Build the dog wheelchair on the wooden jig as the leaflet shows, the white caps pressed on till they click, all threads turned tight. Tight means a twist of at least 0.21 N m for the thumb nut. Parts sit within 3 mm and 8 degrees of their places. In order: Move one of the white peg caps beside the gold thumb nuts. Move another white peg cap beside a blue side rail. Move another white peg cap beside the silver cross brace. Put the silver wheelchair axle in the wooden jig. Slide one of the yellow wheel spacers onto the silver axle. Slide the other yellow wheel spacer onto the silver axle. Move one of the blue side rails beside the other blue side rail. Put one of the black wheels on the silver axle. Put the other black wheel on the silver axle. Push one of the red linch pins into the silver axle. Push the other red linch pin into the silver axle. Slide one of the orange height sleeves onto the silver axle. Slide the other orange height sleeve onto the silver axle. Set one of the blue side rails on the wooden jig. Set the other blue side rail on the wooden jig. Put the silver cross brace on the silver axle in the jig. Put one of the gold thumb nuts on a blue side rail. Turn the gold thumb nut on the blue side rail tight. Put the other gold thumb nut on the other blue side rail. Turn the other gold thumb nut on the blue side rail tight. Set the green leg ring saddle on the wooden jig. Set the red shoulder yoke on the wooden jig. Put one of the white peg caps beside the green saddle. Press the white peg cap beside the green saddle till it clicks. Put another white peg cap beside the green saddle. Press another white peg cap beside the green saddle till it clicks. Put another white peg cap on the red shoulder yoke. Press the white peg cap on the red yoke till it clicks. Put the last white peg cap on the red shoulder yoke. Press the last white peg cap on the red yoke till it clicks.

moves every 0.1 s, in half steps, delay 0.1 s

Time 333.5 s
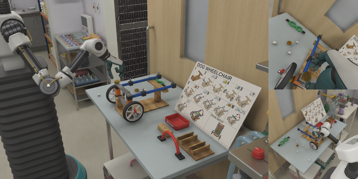C525 R469640586500600500590500543036t515521624i524572625m507572625r490540566l479539559e387633542

R500532500
R498530501
R498516501
R498504501
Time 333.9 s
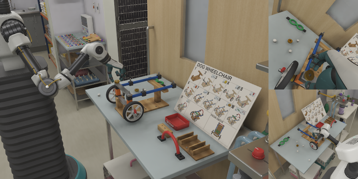C525 R469646585500600500590500543036t515521624i524572625m507572625r490540566l479539559e385635542

hold
hold
R497498504t500506500i500495500m500495500
hold
Rt500506500i500495500m500495500
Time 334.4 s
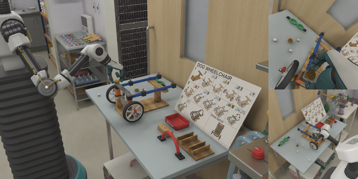C525 R469647585500600500590500543031t515524624i524570625m507569625r490540566l479539559e384636542

R499498503500504500500t500505500i500495500m500495500
R499498503500526500500t500499500i500495500m500495500
R499498503500552500500t500499500i500495500m500499500
R497498504500568500500t501509498i499497499m500496498
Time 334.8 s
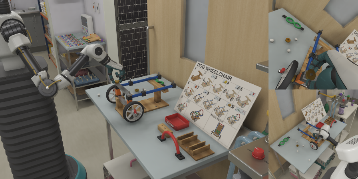C525 R469647585500600500594499533024t515526625i524565626m507566626r490540566l479539559e384637545

R496498502498566501500t502524493i498492497m499490496r500501498l500500498
R498496501498544501500t504535486i497485494m499483492r500500497l501500497
Rt506536484i497482493m499482491
R499496498t508535485i497482493m499481491r500500497l501501497
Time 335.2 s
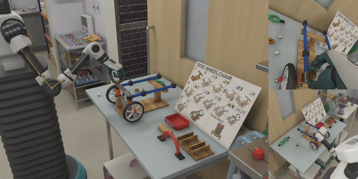C525 R469647586500600500600500496020t511529624i524563625m507565625r490540563l479539557e382643563

Rr500500497
Rt509535485l500500498
R498496501499510498500m499482492r500500497l500500498
R497496499499530498500
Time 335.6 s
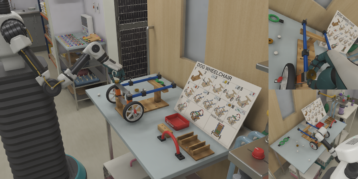C525 R469647586500600500600500496020t512529624i525563625m506564625r490540561l479540555e382643563

R498496501500534500500r500501497l500501498
hold
hold
Rt512535484r500501498l500501499
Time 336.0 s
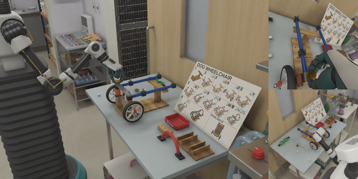C525 R469647586500600500598500479019t510529624i524563625m506564625r490541557l478541552e382643569

hold
R498496501500504500500
R498496501500522500500t513535484i496482493r500501499l500501499
R498496501500536500500
R498496501498530501500
hold
